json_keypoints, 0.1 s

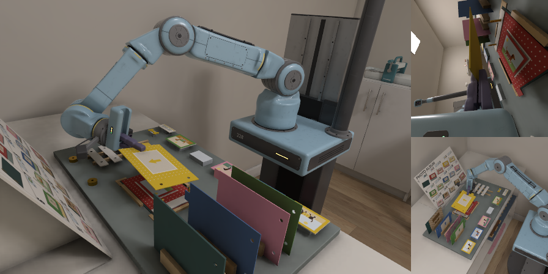R 620 21 101, -34 93 -16, 16 -11 -98, 0. Base. Camera 902 559 410, -61 -67 -41, -76 65 6
{"arm": {"points": [660.4, -90.8, 119.9, 618.3, 21.7, 110.8, 621.5, 19.4, 90.7]}, "base": [0.0, 0.0, 0.000]}

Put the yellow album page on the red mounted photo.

{"arm": {"points": [657.2, -97.0, 102.3, 615.1, 15.8, 98.2, 615.4, 13.4, 78.3]}}
